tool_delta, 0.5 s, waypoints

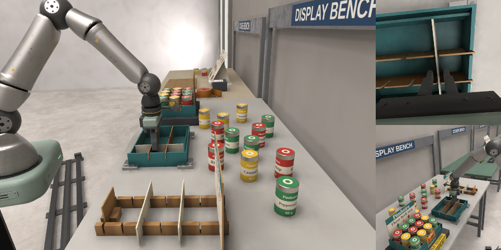R -137 397 825, 0 100 0, -5 0 -100, 22. Base. Camera 449, -2 36 93, 100 5 0

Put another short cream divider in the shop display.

R502521437500500489500 B500500500
